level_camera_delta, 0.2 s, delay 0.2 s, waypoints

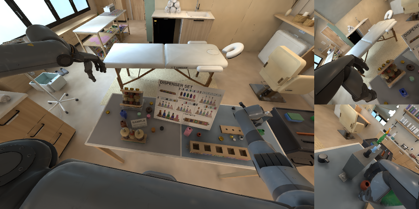R 658 695 360, 0 100 0, 99 0 11, 44, tips 17 17 123, 26 76 125, 6 77 125, -15 77 121. L -305 336 454, 0 100 -1, -25 -1 -97, 63, tips 17 -7 124, 27 -86 125, 6 -87 125, -16 -86 121. Base. Camera 1579, 0 79 61, 100 0 0

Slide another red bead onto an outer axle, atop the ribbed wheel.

R500499499499499501463t500516500i499485500m500485500r501485500 L501501500500500500501t499500500i500500500m500500500r500500500 B500500500
